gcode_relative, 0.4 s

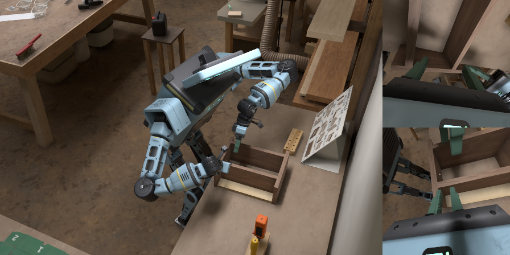R 340 -184 940, -17 68 -71, 97 25 0, 20. L 340 -62 966, 2 -38 -92, 39 -85 36, 84. Base. Camera 1030 -1185 2312, -48 55 -68, 78 62 -5

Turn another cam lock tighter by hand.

T2 G91 G1 X-30.2 Y-8.5 Z-0.2 A2.0 B-9.7 C-29.2 S83.7
